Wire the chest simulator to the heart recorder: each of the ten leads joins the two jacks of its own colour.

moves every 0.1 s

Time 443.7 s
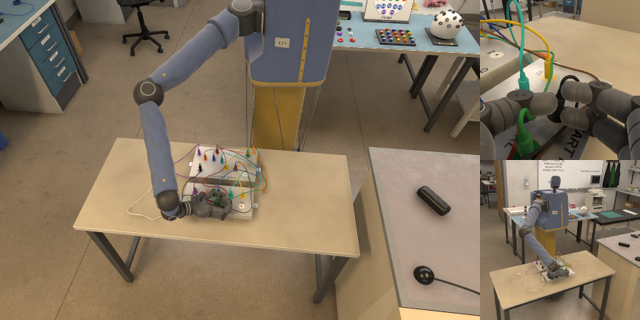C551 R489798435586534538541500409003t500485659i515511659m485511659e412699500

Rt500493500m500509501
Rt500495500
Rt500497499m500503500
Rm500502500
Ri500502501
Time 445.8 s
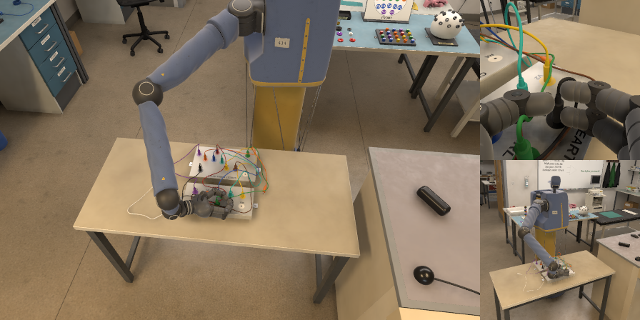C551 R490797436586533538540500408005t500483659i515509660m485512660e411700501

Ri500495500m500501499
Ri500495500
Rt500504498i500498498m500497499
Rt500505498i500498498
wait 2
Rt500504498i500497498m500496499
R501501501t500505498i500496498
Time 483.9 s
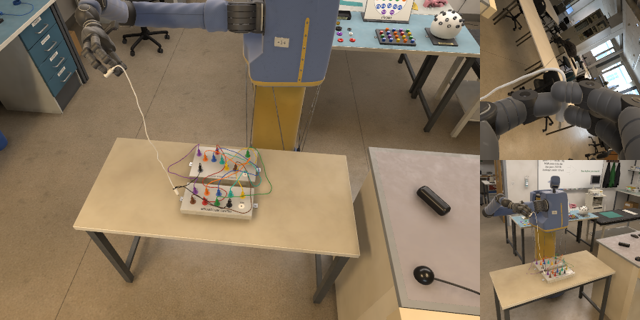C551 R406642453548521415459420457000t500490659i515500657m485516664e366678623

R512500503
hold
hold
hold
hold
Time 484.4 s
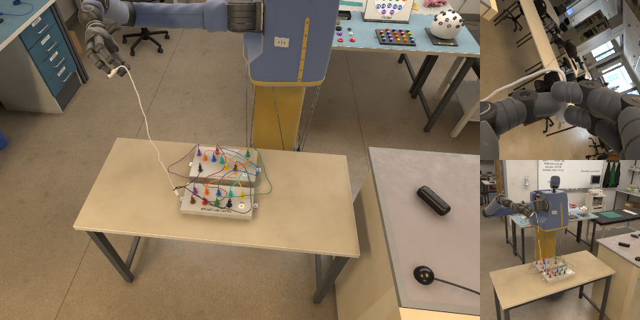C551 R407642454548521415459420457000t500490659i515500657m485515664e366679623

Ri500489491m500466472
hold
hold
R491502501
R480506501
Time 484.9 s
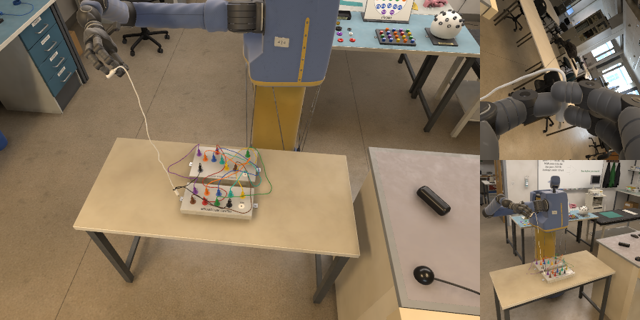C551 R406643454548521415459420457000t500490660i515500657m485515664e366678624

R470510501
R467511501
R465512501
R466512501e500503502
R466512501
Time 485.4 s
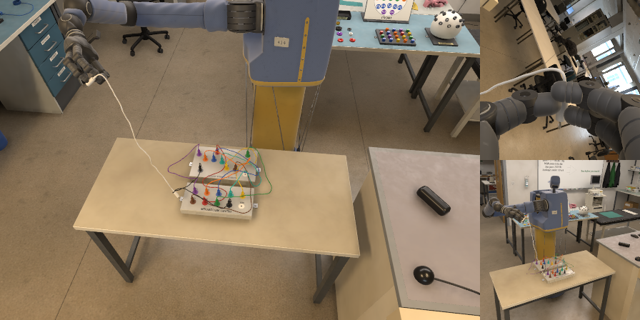C551 R386650453549521415459420457000t500490660i515500657m485515664e366679626

R466512501t500520489m500466471
R466514502
R468516503
R472520506
R479524510
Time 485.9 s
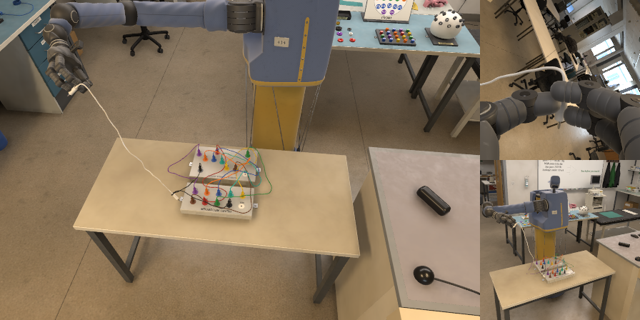C551 R369660454549521415459420457000t500489661i515500658m485515663e366679628

R492525516e504509517
R506526521t500522485i500489490e506512524
R516524524t500503496i500508503m500501505e508514528
R520521526
R521517526
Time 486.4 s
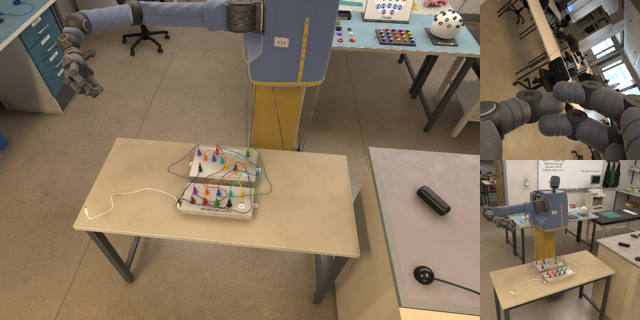C551 R373672464548521415459419457000t500494660i515502657m485490645e370685641

R514510517
R506503507
hold
R501499500500500500500t500499498
hold
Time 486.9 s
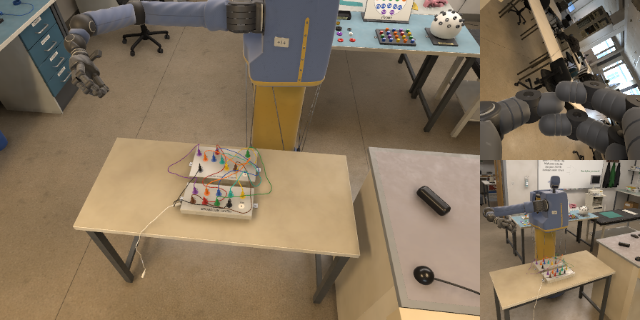C551 R376675468548521415459420457000t500493661i515505659m485491646e372686646

hold
hold
hold
hold
hold
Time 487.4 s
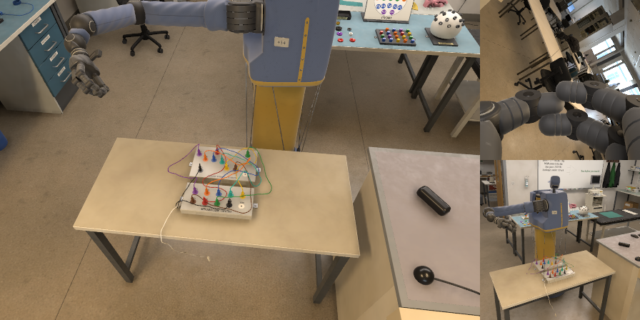C551 R376675468548521415459420457000t500493661i515505659m485491646e372686646

hold
hold
hold
hold
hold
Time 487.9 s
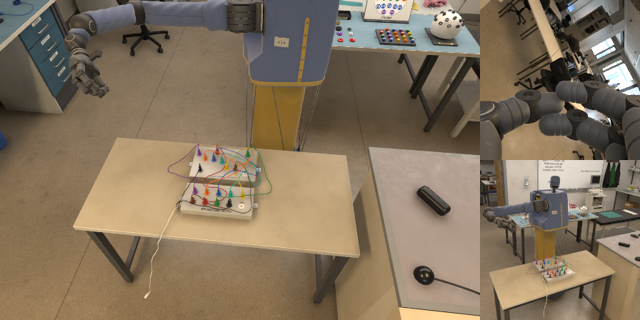C551 R376675468548521415459420457000t500493661i515505659m485491646e372686646

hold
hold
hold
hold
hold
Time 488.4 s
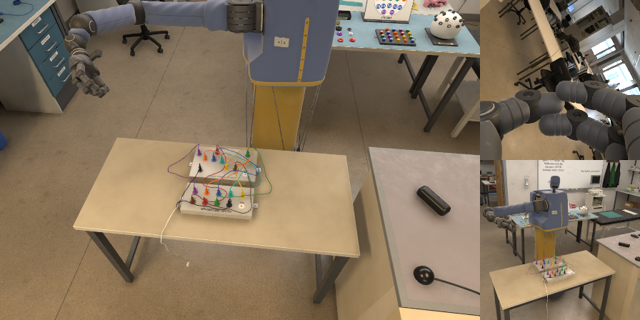C551 R376675468548521415459420457000t500493661i515505659m485491646e372686646

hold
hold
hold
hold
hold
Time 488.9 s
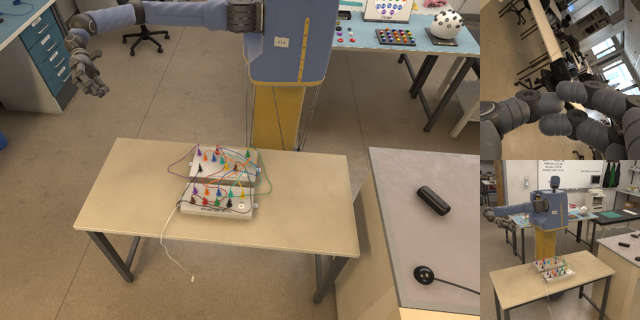C551 R376675468548521415459420457000t500493661i515505659m485491646e372686646

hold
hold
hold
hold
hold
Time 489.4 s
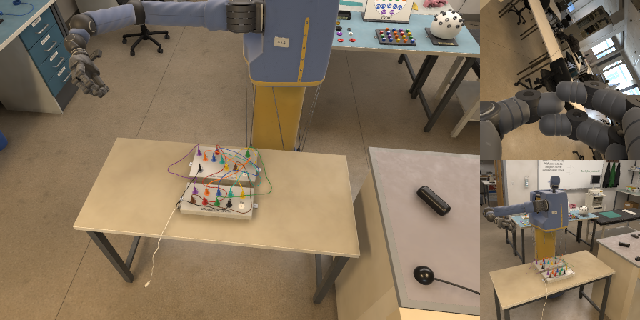C551 R376675468548521415459420457000t500493661i515505659m485491646e372686646

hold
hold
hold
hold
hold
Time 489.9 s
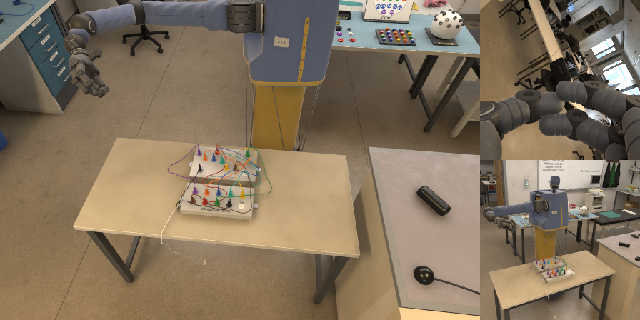C551 R376675468548521415459420457000t500493661i515505659m485491646e372686646

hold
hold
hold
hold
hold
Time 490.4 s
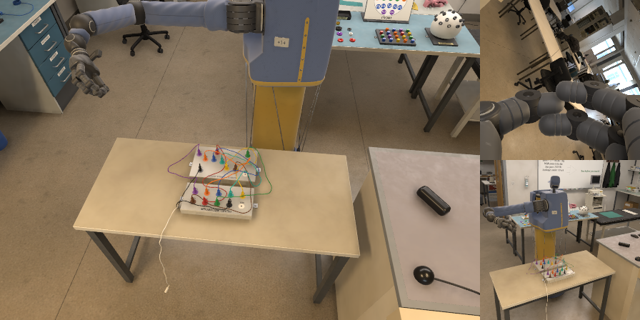C551 R376675468548521415459420457000t500493661i515505659m485491646e372686646

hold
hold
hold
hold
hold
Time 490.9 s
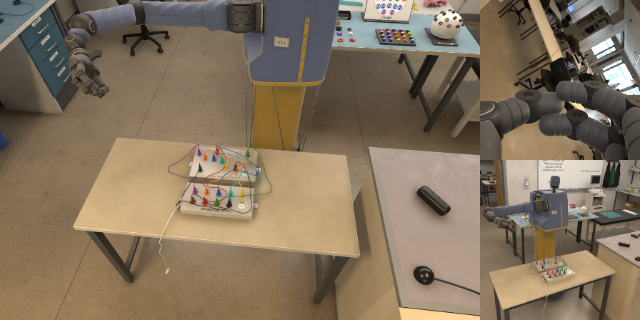C551 R376675468548521415459420457000t500493661i515505659m485491646e372686646

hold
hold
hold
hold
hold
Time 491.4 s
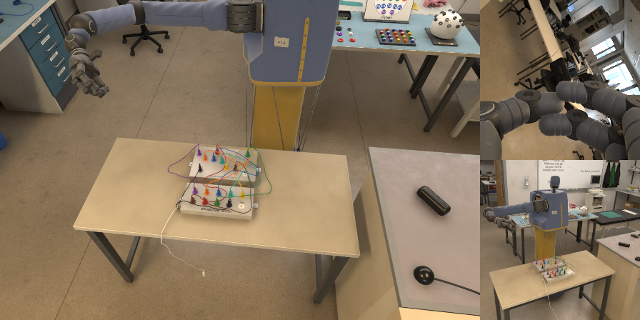C551 R376675468548521415459420457000t500493661i515505659m485491646e372686646

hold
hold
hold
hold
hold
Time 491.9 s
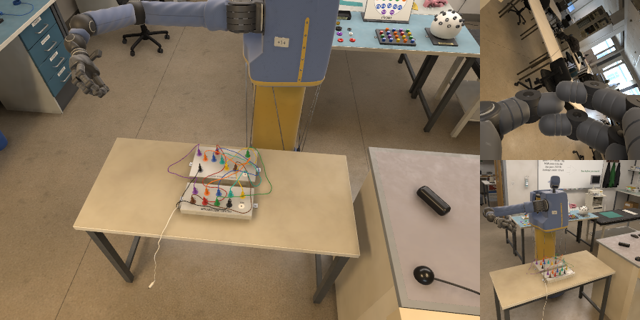C551 R376675468548521415459420457000t500493661i515505659m485491646e372686646

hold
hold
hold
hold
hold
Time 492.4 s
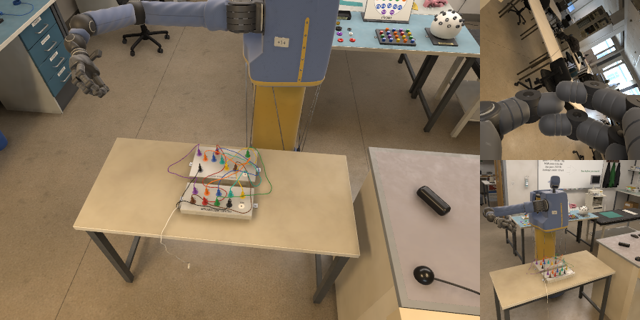C551 R376675468548521415459420457000t500493661i515505659m485491646e372686646

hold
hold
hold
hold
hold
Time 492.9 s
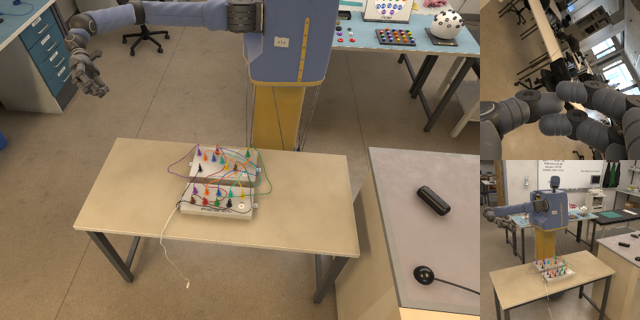C551 R376675468548521415459420457000t500493661i515505659m485491646e372686646

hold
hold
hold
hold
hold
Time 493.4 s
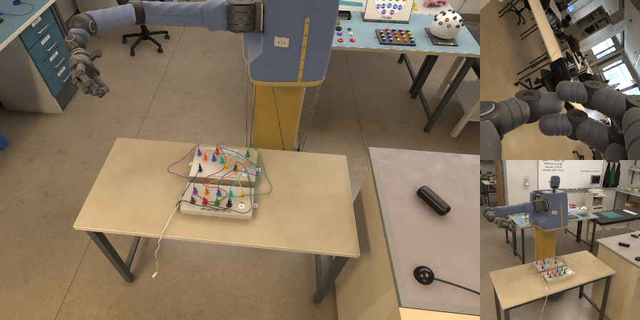C551 R376675468548521415459420457000t500493661i515505659m485491646e372686646

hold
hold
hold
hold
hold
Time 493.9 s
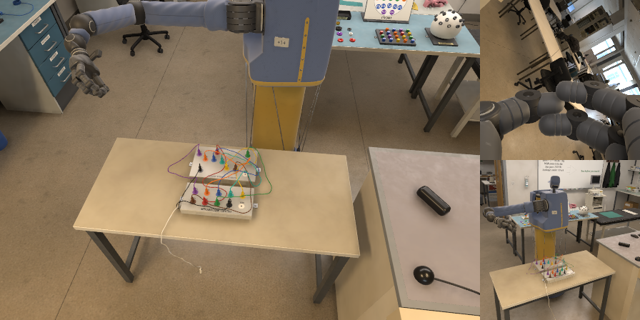C551 R376675468548521415459420457000t500493661i515505659m485491646e372686646

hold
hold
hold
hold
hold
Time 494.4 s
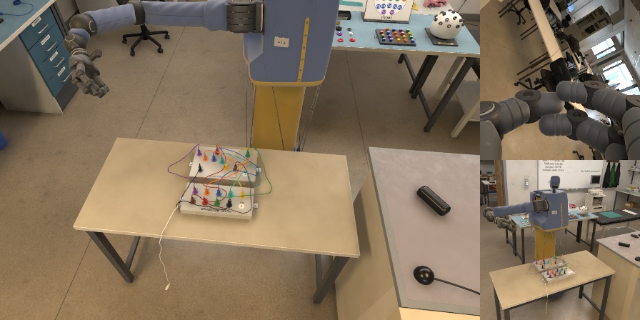C551 R376675468548521415459420457000t500493661i515505659m485491646e372686646

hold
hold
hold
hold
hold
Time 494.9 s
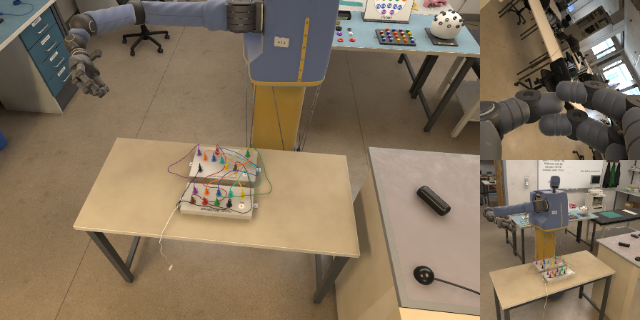C551 R376675468548521415459420457000t500493661i515505659m485491646e372686646

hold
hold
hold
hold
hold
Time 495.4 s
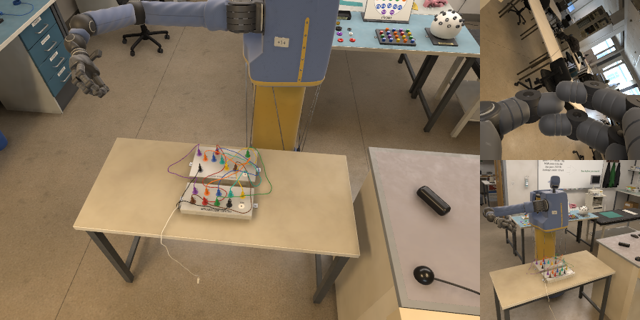C551 R376675468548521415459420457000t500493661i515505659m485491646e372686646

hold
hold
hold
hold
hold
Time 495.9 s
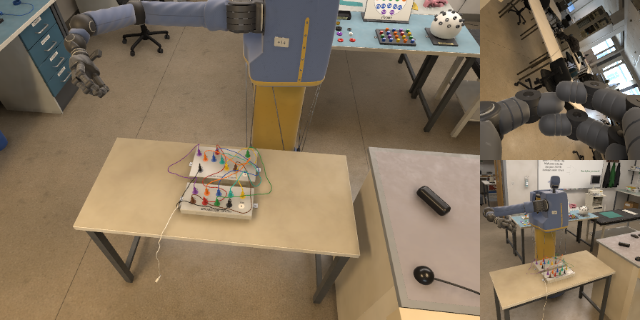C551 R376675468548521415459420457000t500493661i515505659m485491646e372686646

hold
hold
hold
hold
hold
